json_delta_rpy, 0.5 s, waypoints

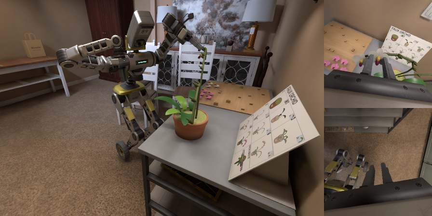R 303 -279 978, 14 0 -99, 49 -87 7, 19. L 599 23 1158, 72 39 -58, 50 -87 2, 26. Base. Camera 1086 -712 1244, -64 61 -46, 69 73 0

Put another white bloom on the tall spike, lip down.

{"right": {"position": {"x": 0.1, "y": 0.3, "z": -0.3}}, "left": {"position": {"x": -48.4, "y": 8.7, "z": 13.8}, "rotation": {"roll": -1.8, "pitch": 4.9, "yaw": -0.6}}}
